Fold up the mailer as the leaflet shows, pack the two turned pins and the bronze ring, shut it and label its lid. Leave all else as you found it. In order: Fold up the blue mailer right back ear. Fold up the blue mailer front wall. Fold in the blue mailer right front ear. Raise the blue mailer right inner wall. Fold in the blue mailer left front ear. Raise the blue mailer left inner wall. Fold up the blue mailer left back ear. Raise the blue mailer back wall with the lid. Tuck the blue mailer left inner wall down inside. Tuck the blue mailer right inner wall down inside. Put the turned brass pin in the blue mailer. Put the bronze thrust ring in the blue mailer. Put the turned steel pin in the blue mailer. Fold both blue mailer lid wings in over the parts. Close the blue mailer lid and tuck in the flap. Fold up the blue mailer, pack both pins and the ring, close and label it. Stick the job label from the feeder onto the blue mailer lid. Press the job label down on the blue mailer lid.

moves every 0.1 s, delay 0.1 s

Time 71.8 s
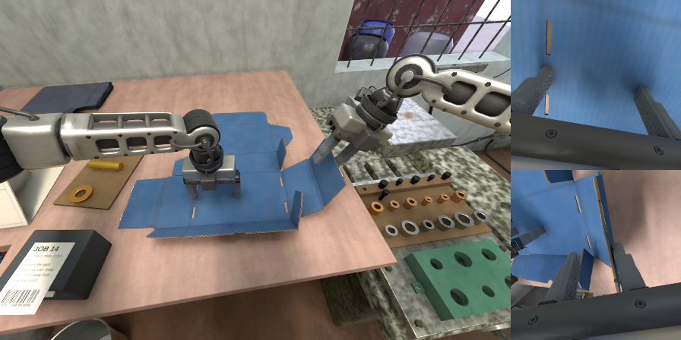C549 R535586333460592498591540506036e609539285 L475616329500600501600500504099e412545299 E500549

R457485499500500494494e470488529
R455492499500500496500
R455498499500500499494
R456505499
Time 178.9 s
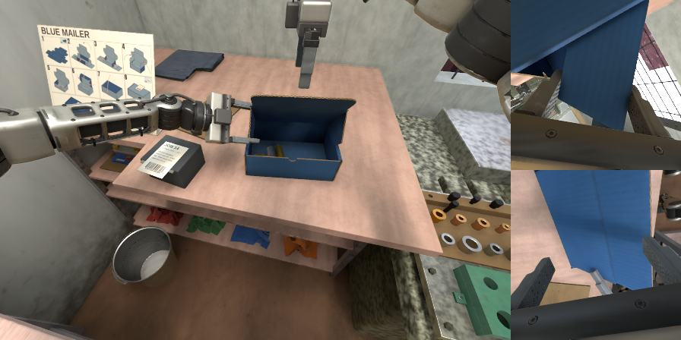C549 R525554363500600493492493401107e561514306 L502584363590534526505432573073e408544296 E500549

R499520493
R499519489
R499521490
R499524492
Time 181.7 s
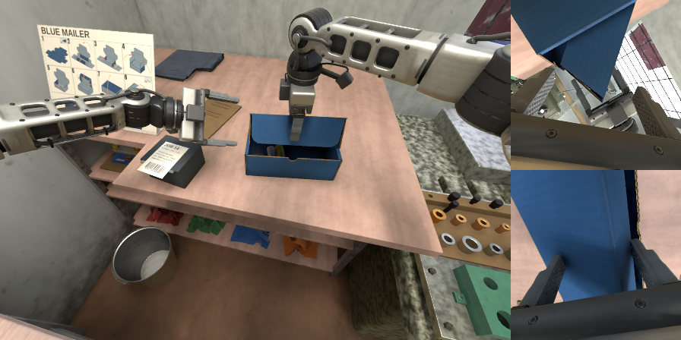C549 R525586360501600509493509401079e576530305 L489579359590535526505432573095e397540289 E500549

R501513497510500499500
R501512497508500499500
R501509498504500499500
hold
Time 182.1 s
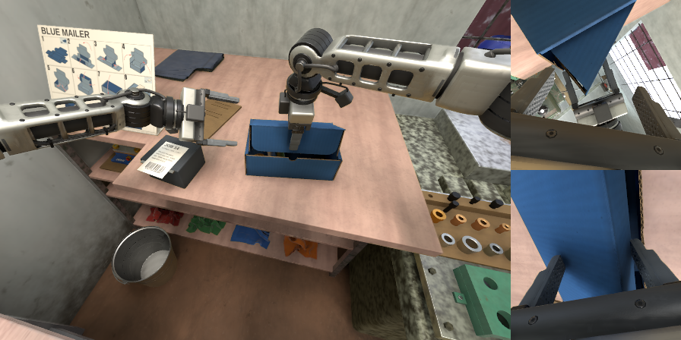C549 R525590359502597522493523403080e581531303 L489579359590535526505432573095e397540289 E500549

R501504500499500500500
hold
hold
R501506498496501500500
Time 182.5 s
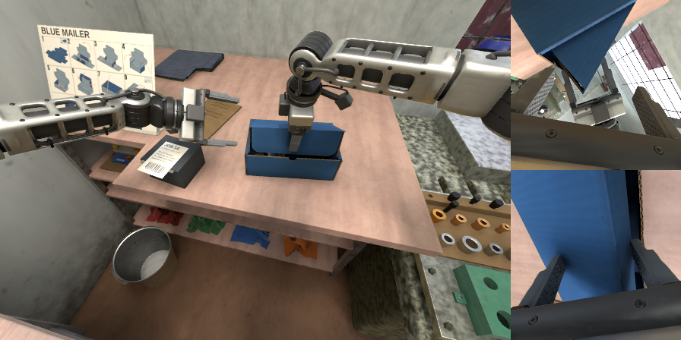C549 R525590359501597523493523403080e581531303 L489579359590535526505432573095e397540289 E500549

R501508496494501500503
R501508496491501500500
R501508495489500500523
R501508492489500500500
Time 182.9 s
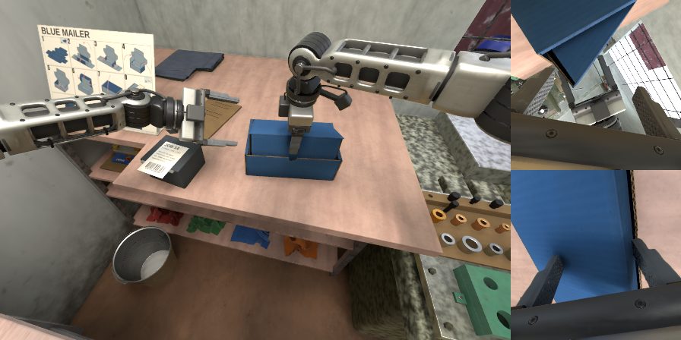C549 R525592357501599513492513401106e579533304 L489579359590535526505432573095e397540289 E500549

R499506489490500501500
R499510489
R499513492 L499500500500500501500
R500514495 L492500497500499503500
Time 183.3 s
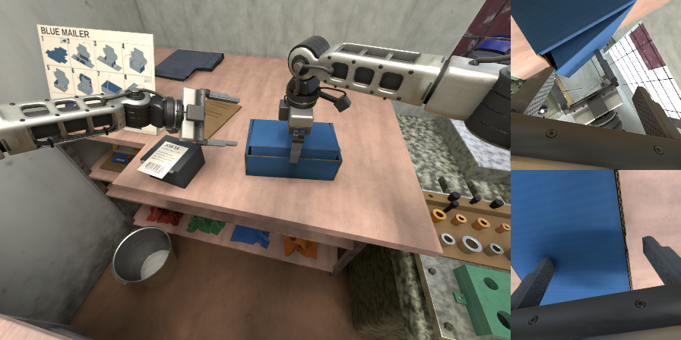C549 R524595354500600505492505400107e579534304 L489579359590535526505432573095e397540289 E500549

R500514497 L483500493501497505497
R500512498 L474500489502494508500
R500513498 L469501486503493511490
L467501486503493512500
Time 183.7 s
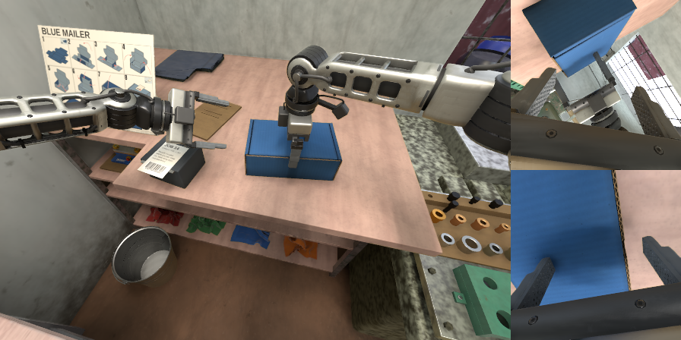C549 R524597354500600507492507401106e579535304 L479579354583544534508430571082e389533283 E500549

L467502487503493512490e484469480
R501507498 L467503487502493511500e486467479
R501500498495500500489 L467504486502493511489
R502489499 L467505485503493512500
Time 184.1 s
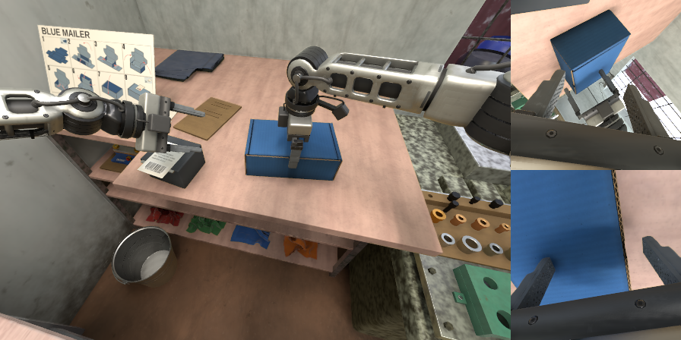C549 R525597354500600507492507401096e579535304 L465580348571555544512429569061e383519274 E500549

R503480499496499500488 L469505484503493512490e496468482
R508479501 L476504486502494509500e496481485
R513487503 L484504491501496506500e493498487
R516492504 L487505494501497505500e493506489
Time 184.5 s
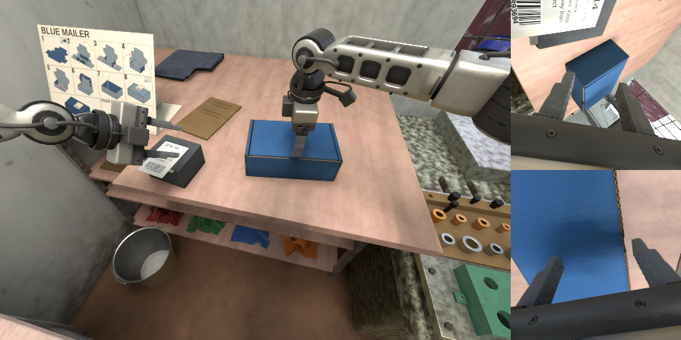C549 R528590354500600503492503400084e581532303 L454581342559562552516428568051e380512266 E500549

R516493504 L487504494501497505500e493505488
R518493504499500500488 L486504492501497506490e492507486
R529495507 L481506488501495508500e487518478
R541497509499500500487 L474509484503494510500e484527469
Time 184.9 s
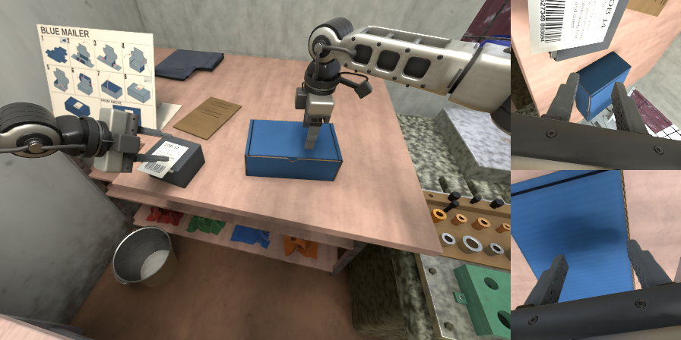C549 R537587356500600502493502400072e585530301 L448583338550566556519429568041e376516259 E500549

R548498510 L470511482504493511500e485530465
R548498511500501500488 L472511482503492512500e489527469
R548499511 L475510485503492512500e494519476
R548499511499500500488 L481508489503493511497e496512485
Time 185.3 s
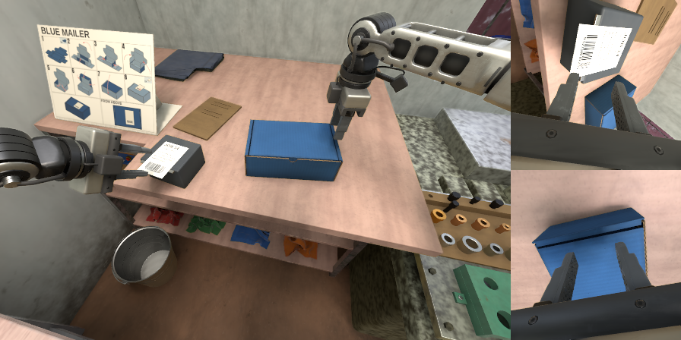C549 R557586360500600502492502400047e594530297 L436588331532570564523429566041e371527246 E500549

R548499511 L490504494502496507500
R546499511499500500488 L496502498
R539499509
R530499507
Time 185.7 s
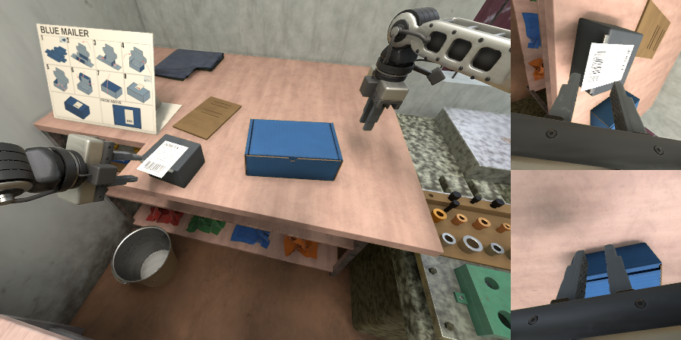C549 R576585365499600500492500400023e596530295 L433588329525571566525429566038e371528244 E500549

R517499504500500499500
hold
R500500500
hold
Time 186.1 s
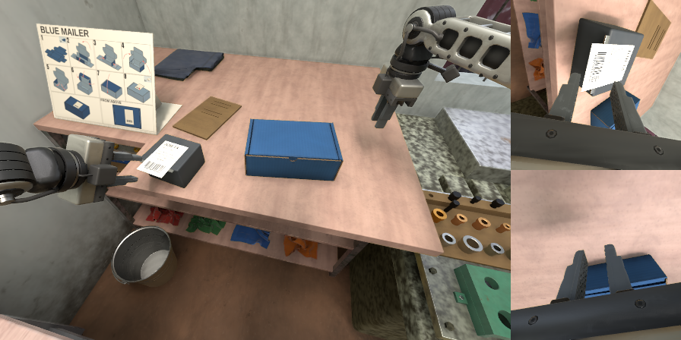C549 R581585366500600500492500400023e596530295 L433588329526571566525429566038e371528244 E500549

L501501502
L506512510500501500500
L510523519500502500500
L511526522
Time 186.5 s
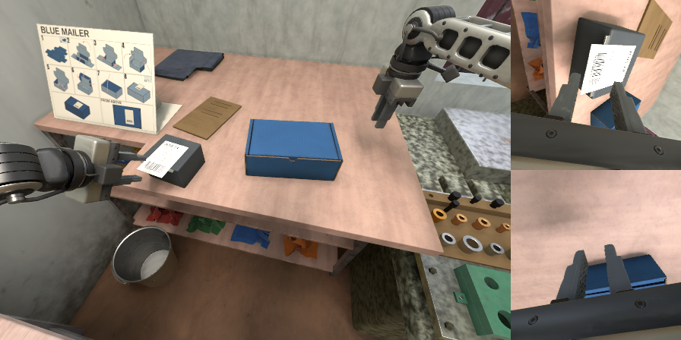C549 R581585366500600500492500400023e596530295 L436593333526571566526429566038e373526252 E500549

L509520519500501500495
L505506510
L501494502500500500484
L500489498e495510490
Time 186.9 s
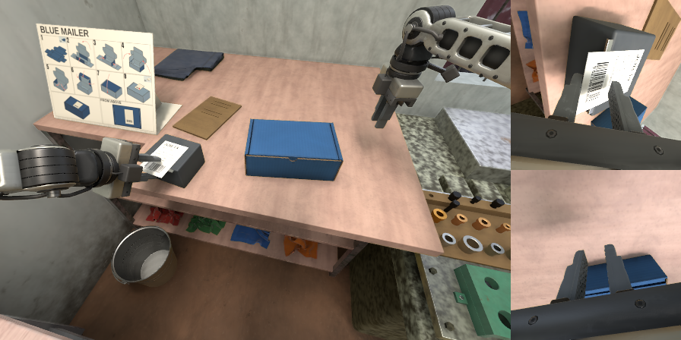C549 R581585366500600500492500400023e596530295 L438597338527571565527429566022e375526259 E500549

L500490500500500500487
L498494499
L500494500
hold
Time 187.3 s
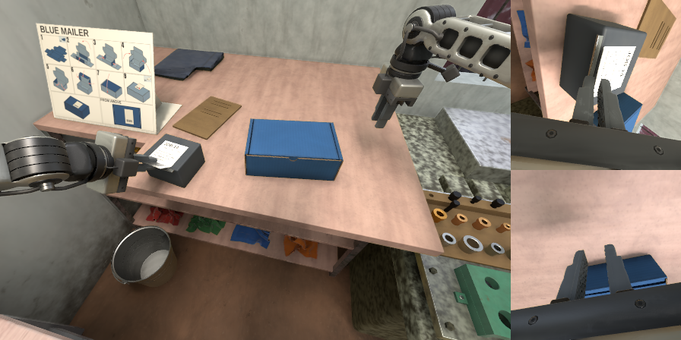C549 R581585366500600500492500400023e596530295 L438593338527571565527429566007e374528256 E500549

L500499500
L500500500500500500493
hold
hold
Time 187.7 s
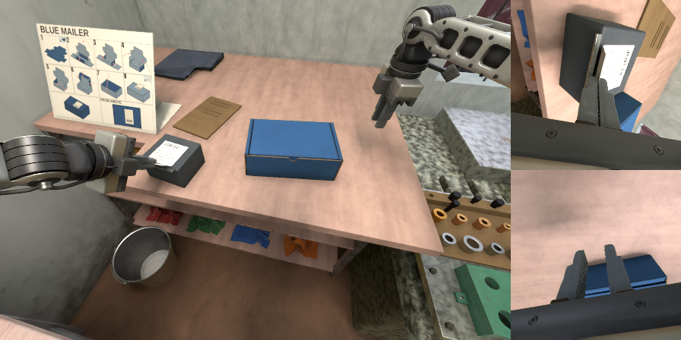C549 R581585366500600500492500400023e596530295 L438593338527571565527429566000e374528256 E500549

hold
hold
hold
L500499501
L501491503
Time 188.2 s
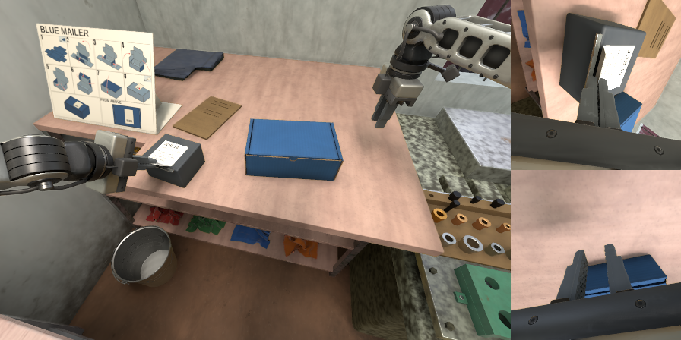C549 R581585366500600500492500400023e596530295 L438593338527571565527430566000e374528256 E500549

L502483505
L503479508
L504479509
L503477509
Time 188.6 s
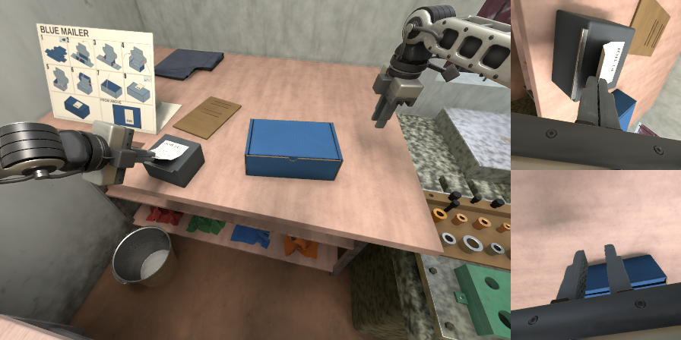C549 R581585366500600500492500400023e596530295 L439587340527571565527430566000e374526257 E500549

L503475507
L502473505
L502473503
L501483502
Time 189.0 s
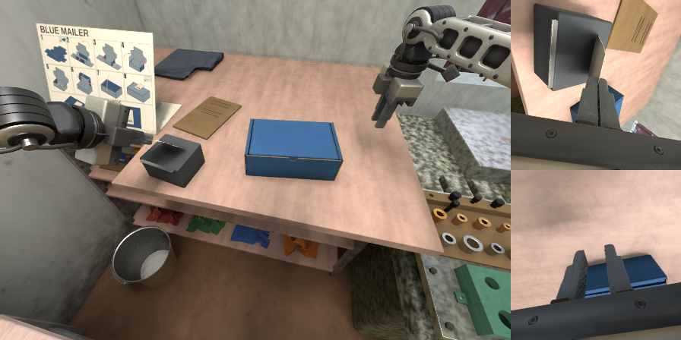C549 R581585366500600500492500400023e596530295 L440576343527571565527429566000e374523257 E500549

L500494501
hold
L500500500
L502499500
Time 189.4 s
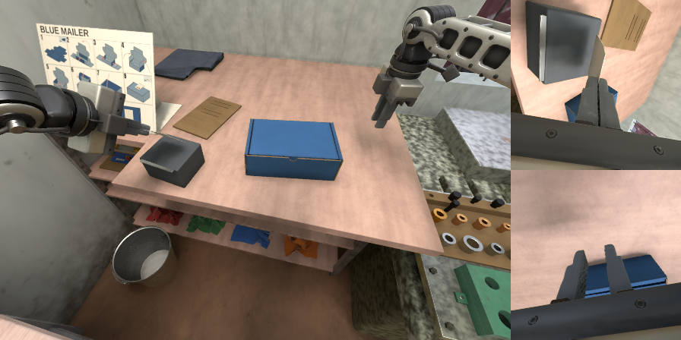C549 R581585366500600500492500400023e596530295 L440573343527571565527429566000e374522257 E500549

L512497502500498500500
L525494505500497500500
L538491508500496500500
L546490510500495500500e528483546
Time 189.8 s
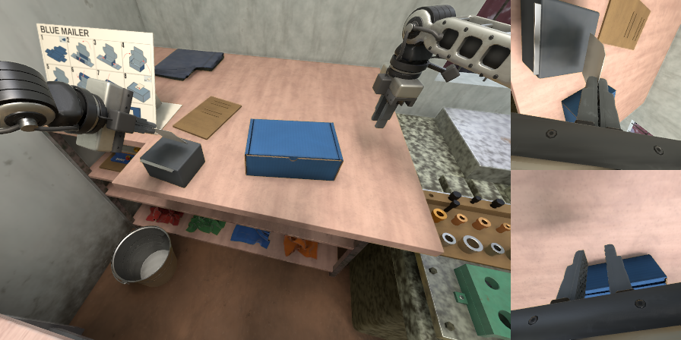C549 R581585366500600500492500400023e596530295 L447571345525571566525429567000e379520266 E500549

L550492511500495500500
L551494511500495500500
L551497511500494500500
L552497511501494500500e549492541
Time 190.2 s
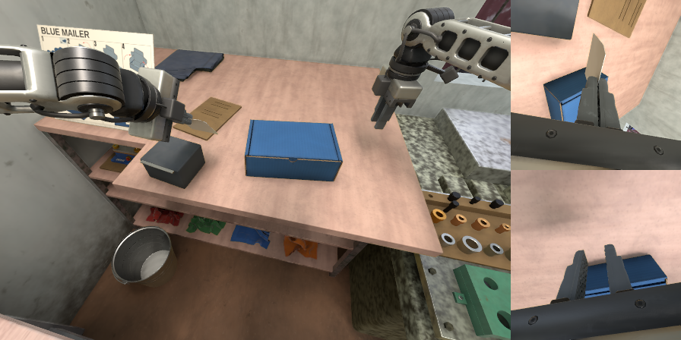C549 R581586366500600500492500400023e596530295 L468569349520571567520430568000e395515287 E500549

L552499510501495500500e552493536
L551499511500495500500
L551500511500495500500
L551500510500495500500
